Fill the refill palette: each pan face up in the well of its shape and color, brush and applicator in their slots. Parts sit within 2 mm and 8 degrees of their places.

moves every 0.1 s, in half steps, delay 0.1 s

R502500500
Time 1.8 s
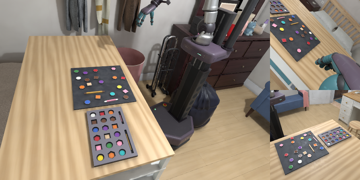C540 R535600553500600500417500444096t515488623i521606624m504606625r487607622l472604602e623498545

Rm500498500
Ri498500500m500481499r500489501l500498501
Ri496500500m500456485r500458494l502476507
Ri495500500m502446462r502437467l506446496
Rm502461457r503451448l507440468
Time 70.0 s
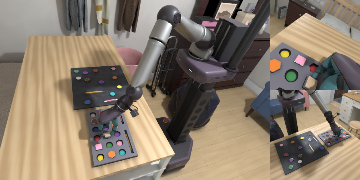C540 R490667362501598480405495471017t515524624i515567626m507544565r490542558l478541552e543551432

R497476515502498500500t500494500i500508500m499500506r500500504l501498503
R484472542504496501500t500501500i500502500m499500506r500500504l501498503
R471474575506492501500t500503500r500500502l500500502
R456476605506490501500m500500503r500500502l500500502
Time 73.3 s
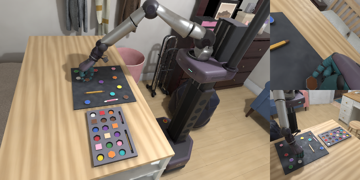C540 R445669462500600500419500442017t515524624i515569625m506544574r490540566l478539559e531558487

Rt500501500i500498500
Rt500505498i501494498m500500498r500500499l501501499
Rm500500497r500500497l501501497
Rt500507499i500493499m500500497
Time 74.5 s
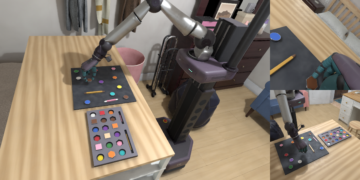C540 R452662452500600496416498446014t515526624i515566626m506544565r490541559l478541553e534549485

R572486393491512498500m500501500r500501499l500501499
R572490395491512498500
R572492395491510498500
R572494395491510498500
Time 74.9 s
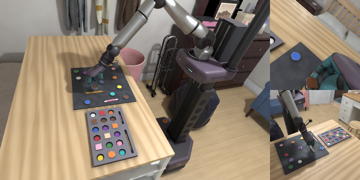C540 R464659433501600492412497452015t515526624i515566626m506545565r490542558l478542552e536542481

R572496395491512498500e499500484
R574500393493512497500
R574502393493512497500
R574506393491510498500
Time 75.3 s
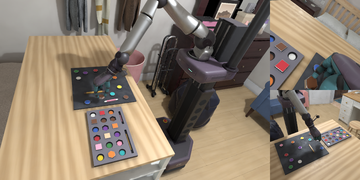C540 R477659414502599487409496459015t515526624i515566626m506545565r490542558l478542552e537541478

R572508395492510500500e484530473
R571512398492510500500e483536467
R565514407492512500500e482538463
R552516426491512498500e483540467
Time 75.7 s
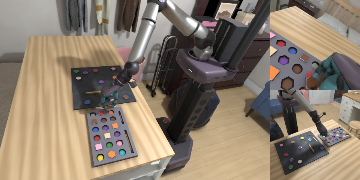C540 R489661396502598482407495465015t515526624i515566626m506545565r490542558l478542552e535545473

R535514452493510497500
hold
R507502493498502500500
hold
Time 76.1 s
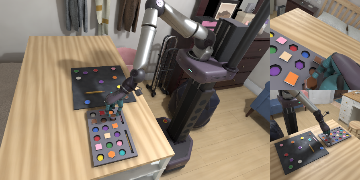C540 R494663387502598479405495470015t515526624i515566626m506545565r490542558l478542552e532550469

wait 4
R501498504
hold
hold
hold
R501508504
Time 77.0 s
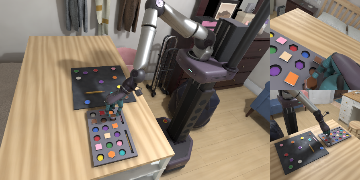C540 R494663387502598479405495470015t515526624i515566626m506545565r490542558l478542552e532550469

R501516504
R501522504500502500500
R502518502
R503512504
